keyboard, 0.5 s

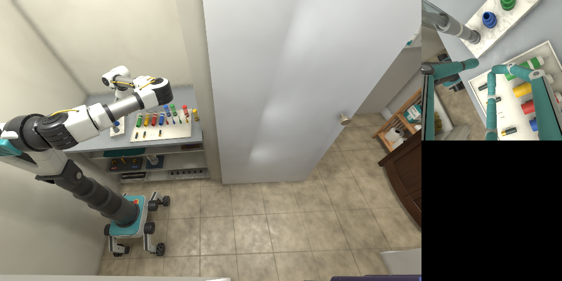R -643 843 871, -34 94 -7, 79 33 53, 17, tips 0 -32 200, 6 3 200, -6 3 200. Base. Camera 998, -8 81 59, 100 9 0

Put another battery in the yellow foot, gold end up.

> d33 f66 s46 k5 e23 l17 x1
